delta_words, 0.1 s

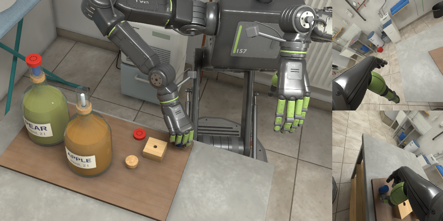R 113 986 761, -1 100 0, 56 1 -83, 26, tips 15 18 125, 15 75 126, 6 43 74, -10 40 66, -21 39 60. L 321 707 648, 0 100 0, 1 0 100, 96, tips 15 12 123, 21 -106 124, 4 -106 125, -13 -107 122, -28 -104 102. Camera 1033, 5 75 66, 100 -7 0

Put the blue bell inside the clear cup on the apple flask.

R left 1 down 1 tipaway 0 close 1t500500500i500500500m500500500r500500500l500500500 L right 0
